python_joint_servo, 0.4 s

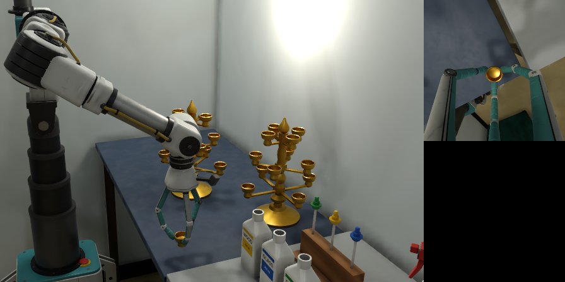R joints 63 100 -93 94 -87 58 -37, 305 -596 56, 0 0 -100, -86 -50 0, 32, tips 0 -23 198, 19 11 198, -19 11 199. Torso joints 372. Base. Camera -6 -1597 719, 34 87 -35, 93 -35 2
arm.servo_j([1.101, 1.742, -1.624, 1.637, -1.522, 1.020, -0.649])
arm.gripper.move(0.032)
arm.move_thumb(0.000, -0.023, 0.198)
arm.move_index(0.019, 0.011, 0.198)
arm.move_middle(-0.019, 0.011, 0.199)
torso.move(0.372)
base.move(0.000, 0.000, 0.000)

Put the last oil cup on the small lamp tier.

arm.servo_j([1.143, 1.761, -1.623, 1.652, -1.526, 1.065, -0.650])
arm.gripper.move(0.018)
arm.move_thumb(0.000, -0.015, 0.196)
arm.move_index(0.008, 0.004, 0.194)
arm.move_middle(-0.006, 0.004, 0.194)
